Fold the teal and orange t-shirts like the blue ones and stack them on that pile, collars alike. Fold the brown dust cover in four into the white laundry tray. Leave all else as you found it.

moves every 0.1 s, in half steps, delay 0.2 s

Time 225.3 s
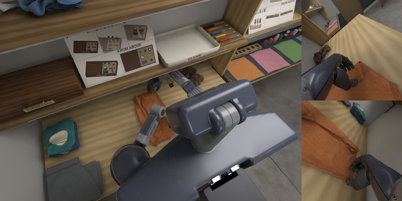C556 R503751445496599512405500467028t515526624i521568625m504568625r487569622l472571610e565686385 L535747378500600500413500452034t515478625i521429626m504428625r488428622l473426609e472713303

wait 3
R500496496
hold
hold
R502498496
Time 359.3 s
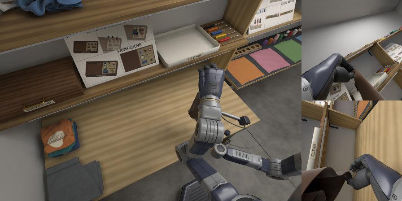C556 R563705369426474562548545575024t515528624i521567625m504568625r488569621l472571609e658718294 L555606357515550585491587451000t515460626i521448626m506448627r487453622l472451609e540680305

R497496501
R500498500
hold
hold
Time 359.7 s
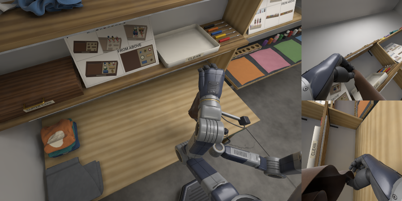C556 R561705371426475562548545575027t515526625i521568625m504568625r488569621l472571609e656717295 L555606357515550585491587451000t515460626i521448626m506448627r487453622l472451609e540680305

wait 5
Rt500506500i500495500m500496500r500495500l500495500
hold
Rt500506500i500495500m500495500r500495500l501495500
Rt500505500i500495500m500495500r500495500l501495500
Rt500505500i500495500m500495500r500495500l500495500
Rt500505500i500495500m500495500r500495500l500495500
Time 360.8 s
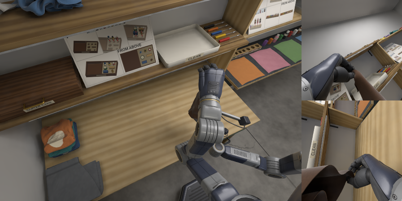C556 R561705371426474562548545575017t515532625i521563625m504564625r488564621l472566609e656717296 L555606357515550585491587451000t515460626i521448626m506448627r487453622l472451609e540680305

Rt500505500i500494500m500495500r500495500l500495500
Rt500505500i500494500m500495500r500495500l500495500
Rt499505500i500494500m500495500r500495500l500495500
Rt499506500i500494499m500495500r500495500l500495500
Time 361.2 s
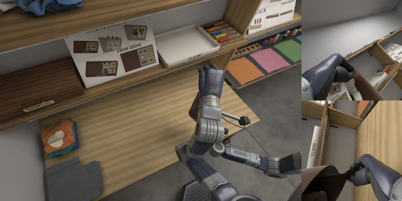C556 R561705371426474562548545575005t516538625i521557626m504557625r488557622l472560609e656717296 L555606357516550585491587451000t515460626i521448626m506448627r487453622l472451609e540680305

Rt500507499i500492498m500494500r500495500l500495500
Rt500504499m500494500r500495500l500495500
Rt500511496m501496498r500496500l500496500
Rt502527490i498485494m501493496
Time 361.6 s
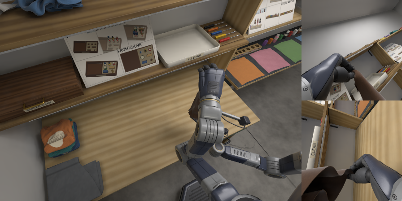C556 R561705371426474562548545575000t515539626i522554627m504553626r488551622l472553609e656717296 L555606357516550585491587451000t515460626i521448626m506448627r487453622l472451609e540680305

Rt504541481i497479490m501490494
Rt505545477i496476488m501488493
Ri496475488
Rt506540478
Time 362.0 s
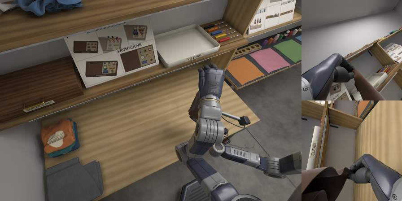C556 R561705371426474562548545575000t515539626i522553627m504551626r488547622l472549609e656717296 L555606357515550585491587451000t515460626i521448626m506448627r487453622l472451609e540680305

hold
hold
R503498499
hold
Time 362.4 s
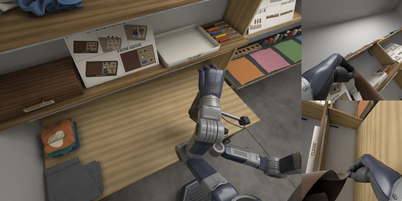C556 R561705371426474562548545575000t514543625i522553627m504550625r488547622l472549609e656717296 L555606357515550585491587451000t515460626i521448626m506448627r487453622l472451609e540680305

hold
hold
hold
hold
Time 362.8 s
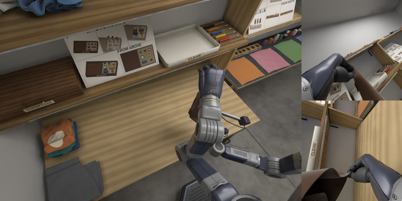C556 R561705371426474562548545575000t514543625i522553627m504550625r488547622l472549609e656717296 L555606357515550585491587451000t515460626i521448626m506448627r487453622l472451609e540680305

hold
hold
hold
hold
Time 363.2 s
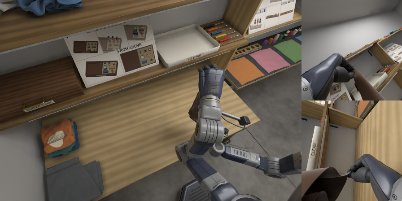C556 R561705371426474562548545575000t514543625i522553627m504550625r488547622l472549609e656717296 L555606357515550585491587451000t515460626i521448626m506448627r487453622l472451609e540680305

hold
hold
hold
hold
hold
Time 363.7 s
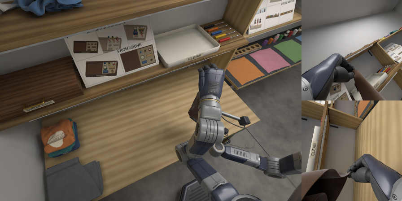C556 R561705371426474562548545575000t514543625i522553627m504550625r488547622l472549609e656717296 L555606357515550585491587451000t515460626i521448626m506448627r487453622l472451609e540680305

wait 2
R507496499 L492504494
R513492501503500499500 L483512490499500502500
R520488505503500497500 L473520483497500501500
R525484507503500493500 L463528479
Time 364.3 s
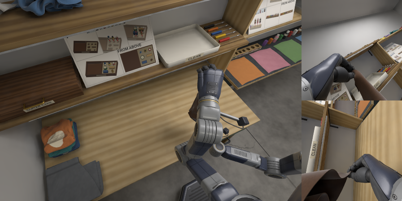C556 R562704371426474562548545576000t514543625i522553627m504550625r488547622l472549609e656717295 L554607356515550585491587451000t515460626i521448626m506448627r487453622l472451609e540680304

R528480506503500493500 L458534477497500501500
R530478507503500493500 L457538478
R530478507503500493500 L459542479497500501500
R530478507504500491500 L463544481496500500500
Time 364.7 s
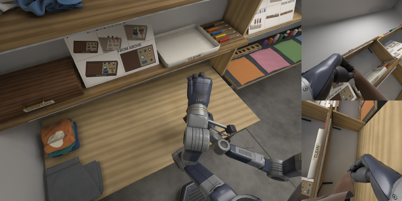C556 R566702373425476561549541577000t514543625i522553627m504550625r488547622l472549609e659718293 L547613353515551584491586449000t515460626i521448626m506448627r487453622l472451609e537685299

R529476509506500492500 L468546483
R529476509505500494500 L473546486497500501500
R528474506503500493500 L481548489497500501500
R528474506503500493500 L486550492497500501500
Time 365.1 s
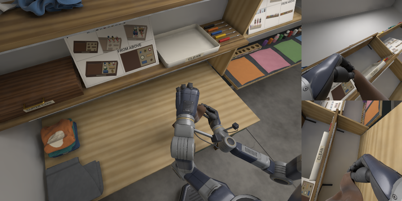C556 R573696375423479560552535578000t514543625i522553627m504550625r488547622l472549609e663718289 L537624348515553583491584447000t515460626i521448626m506448627r487453622l472451609e536693292

R528474506504500491500 L488552492497500501500
R527472508504500491500 L490554493497500501500
R525472507504498491500 L493556492497500501500
R524472504504498491500 L493558492
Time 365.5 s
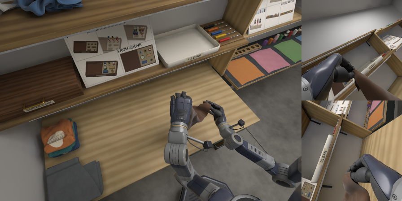C556 R579691377422483560554529579000t514543625i522553627m504550625r488547622l472549609e665718287 L533636347514555582490583446000t515460626i521448626m506448627r487453622l472451609e540702283

R524470504504500491500 L492560494498500499500
R524470506504500491500 L494560495
R520472505504498491500 L497558497497500501500
R518474504503498493500 L499554497
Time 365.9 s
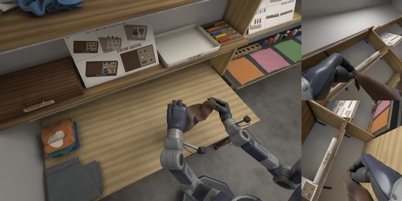C556 R584685378420487559555523580000t514543625i522553627m504550625r488547622l472549609e666717285 L531649346514556581490583445000t515460626i521448626m506448627r487453622l472451609e547710273

R516478503502500495500 L499542497
R511484500502500496500 L501528498
R507492499501500498500 L501514498498500499500
R503496499
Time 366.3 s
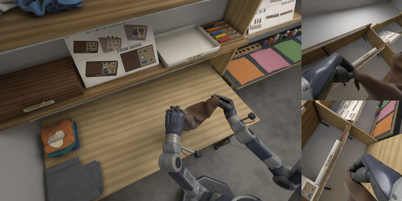C556 R587680379419490558555518581000t514544625i522553627m504550625r488547622l472549609e666717284 L531660345514557581490582444000t515460626i521448626m506448627r487453622l472451609e553714264

hold
hold
hold
hold
